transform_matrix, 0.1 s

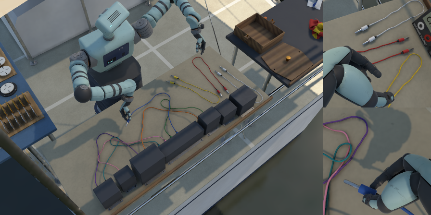R 489 -169 75, 83 -18 -54, -54 -51 -67, 4, tips 14 26 104, 13 49 105, 5 37 55. L 438 419 220, 56 -66 -50, -18 -68 71, 18, tips 13 -18 104, 13 -61 105, 5 -36 63. Base. Camera 1371 -521 1628, -45 30 -84, 60 80 -3
right matrix: 0.155 -0.543 0.825 0.489 -0.840 -0.512 -0.179 -0.169 0.520 -0.665 -0.535 0.075; gripper: 0.004; thumb: 0.014 0.026 0.104; index: 0.013 0.049 0.105; middle: 0.005 0.037 0.055
left matrix: 0.808 -0.177 0.562 0.438 0.311 -0.682 -0.662 0.419 0.500 0.710 -0.496 0.220; gripper: 0.018; thumb: 0.013 -0.018 0.104; index: 0.013 -0.061 0.105; middle: 0.005 -0.036 0.063
base: 0.000 0.000 0.000

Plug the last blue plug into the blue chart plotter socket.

right matrix: 0.208 -0.430 0.879 0.510 -0.859 -0.509 -0.046 -0.190 0.467 -0.745 -0.475 0.075; gripper: 0.000; thumb: 0.014 0.030 0.103; index: 0.014 0.045 0.104
left matrix: 0.808 -0.176 0.562 0.438 0.311 -0.682 -0.662 0.419 0.500 0.709 -0.497 0.220; thumb: 0.012 -0.018 0.104; index: 0.013 -0.060 0.105; middle: 0.005 -0.037 0.063
